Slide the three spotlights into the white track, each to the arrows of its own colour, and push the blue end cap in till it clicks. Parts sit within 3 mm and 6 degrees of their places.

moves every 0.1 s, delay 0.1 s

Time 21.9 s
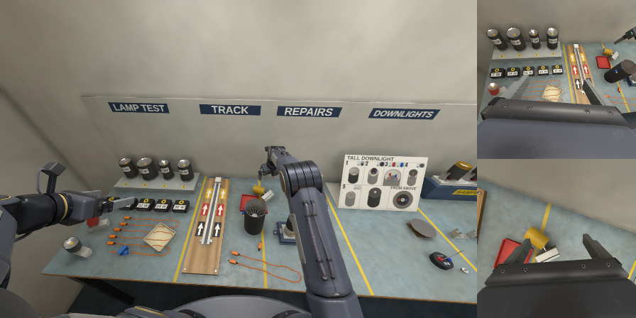C539 R545664413500595533594489533105e543577322 L407601326516567573598500479110e460535242

hold
hold
hold
hold
hold
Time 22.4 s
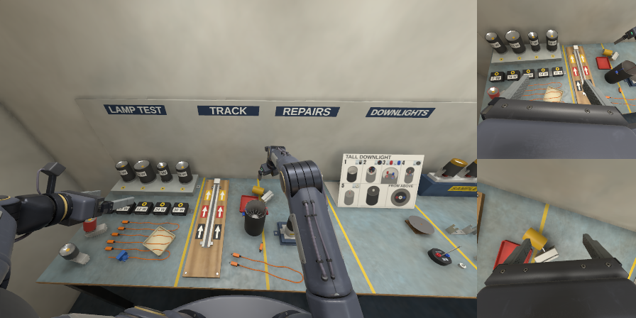C539 R544664413500594533594489533105e542577322 L407600326515567573598500479110e459535243

hold
hold
R500500497499496500477
R500501495498491500500
R501501494497486499500
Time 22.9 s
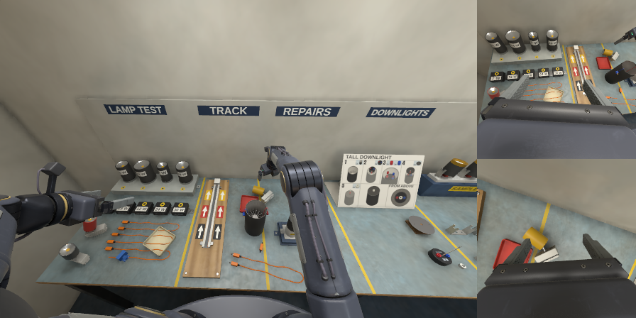C539 R544665413498595532592489537105e542577322 L407601326515567573598500479110e459535243

R501501492497483499500
R501502491497482499500
R501502491496482498500
R501502492496482498500
R501502492497482498500
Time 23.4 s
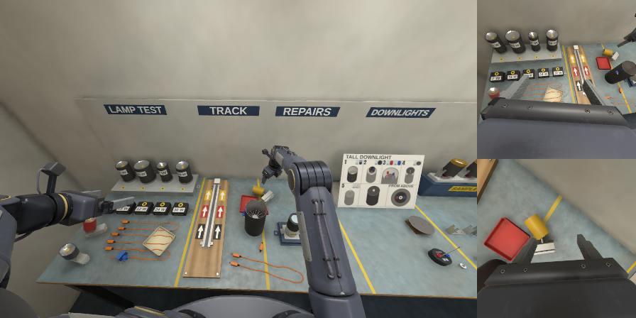C539 R544666409493597524576490564082e548577323 L407601326515567573598500479110e459535243

R501502492497482498500
R502502491497482497500
R502502492497482497500
R502502492498483497500
R502503492498483497500
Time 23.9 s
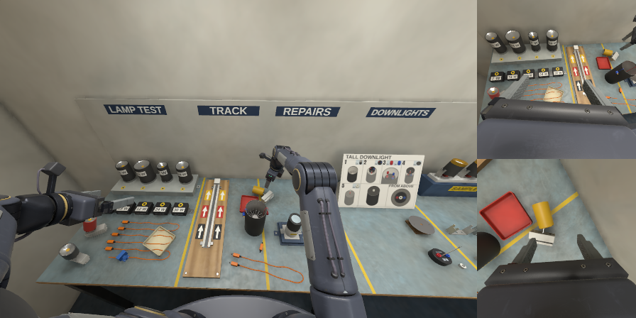C539 R545667405490598516550491586082e552578324 L407601326515567573598500479110e459535243

R502503492498482497500
R502503493498482497500
R502503492498482496500
R502504492498482496500
R501504493499482496500
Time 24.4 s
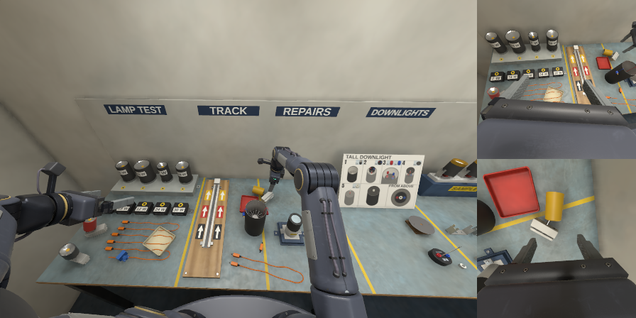C539 R546669401493599510518492598082e553579324 L407601326515567573598500479110e459535243

R502504494499482496500
R502504495499482496500
R503505495500483496500
R502506496500482496500
R502505497500482496500
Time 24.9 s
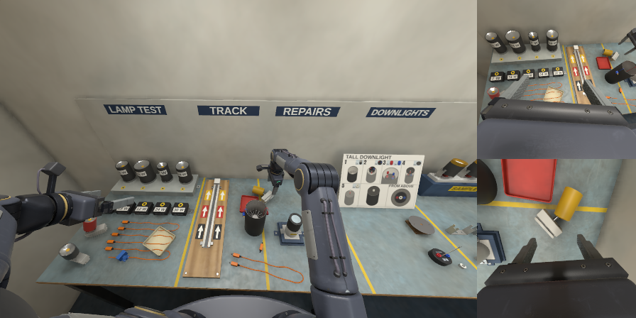C539 R547672399498600507484493598082e553580324 L407601326515567573598500479110e459535243

R502506497500482496500
R502506498501483497500
R501506498501483497500
R501506499501483496500
R501506500502483496500
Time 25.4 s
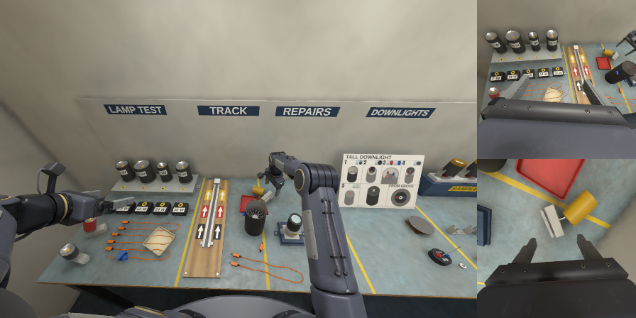C539 R548676398502600508452494588082e554580325 L407601326515567573598500479110e459535243

R501505500502485497500
R501503500501488498500
R501502500501492499500
R500501499501495499500
hold
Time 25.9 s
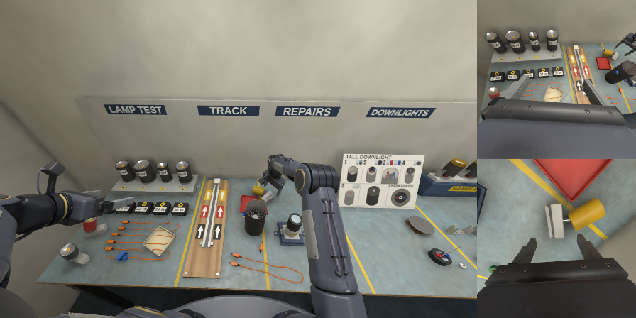C539 R548678399504599511434495575082e554581325 L407601326515567573598500479110e459535243

R500499499
R501499500500500500500
hold
R500501499
R500506499
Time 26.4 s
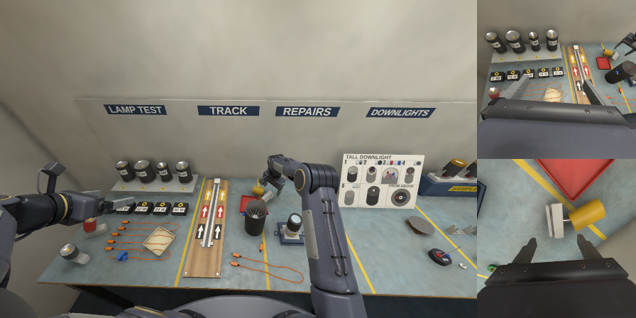C539 R548678399505599511433495574082e554581325 L407601326515567573598500479110e459535243

R500511500500500500470
R501517501
R501521502
R501520502
R501523497
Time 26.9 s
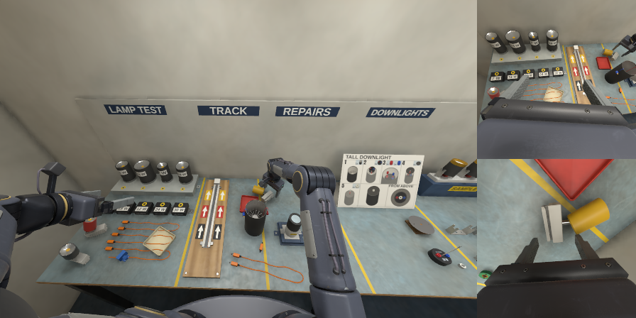C539 R548684402504599514433492574067e554584327 L407601326515567573598500479110e459535243

R500525493
R500524490495499498460
R501507499499500499460
R500498499500500500462
hold
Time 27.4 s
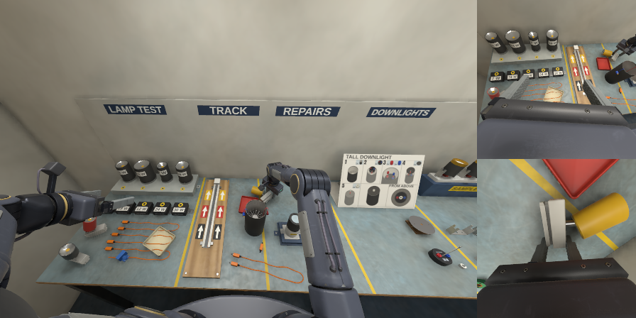C539 R549691400504599511433495574034e553589329 L407600326515567573598500479110e459535242

R500496499
R500487499
R500476499
R500465499
R501459499
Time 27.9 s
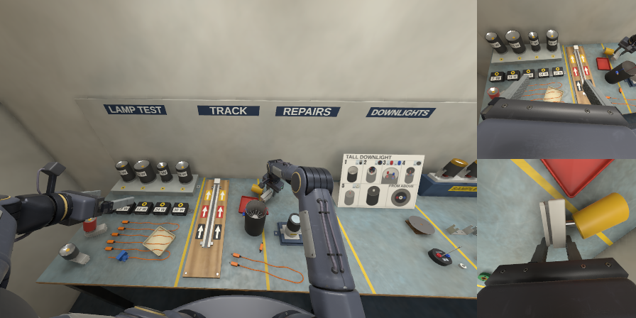C539 R548685400505599511433495574034e553586328 L407600326515567573598500479110e459535242

R501462499
R500470499
R500481499
R500487500
R500494499
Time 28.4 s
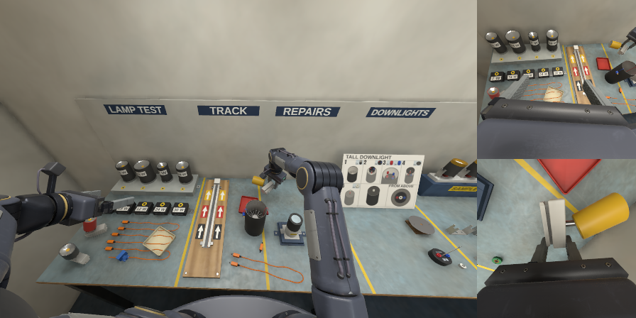C539 R549669400505599511433495574034e554577323 L407601326515567573598500479110e459535243

hold
hold
hold
R500486499
R500471499
R500457499
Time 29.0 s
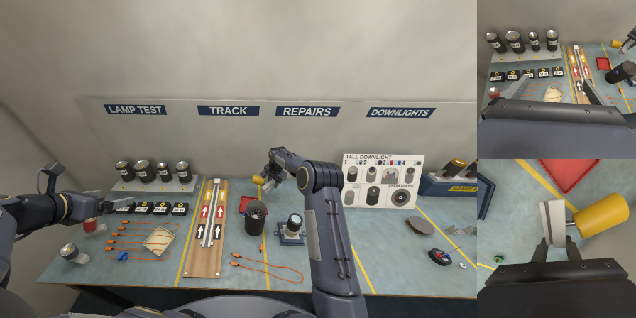C539 R548667400505599511433495574034e554576322 L407601326515567573598500479110e459535242

R500452499
R500455500
R501463500
R500475499
R500485499
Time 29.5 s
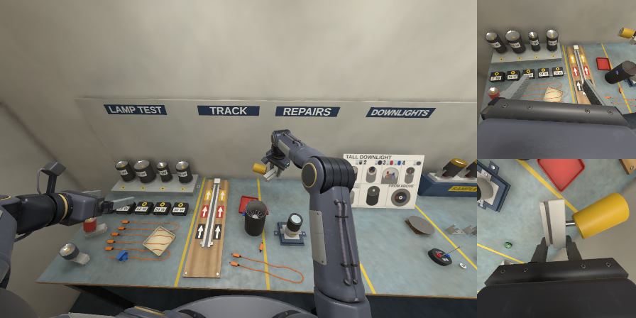C539 R549645400504599511433495574034e555569318 L407601326515567573598500479110e459535243

R500493499
hold
hold
hold
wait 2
B497505495
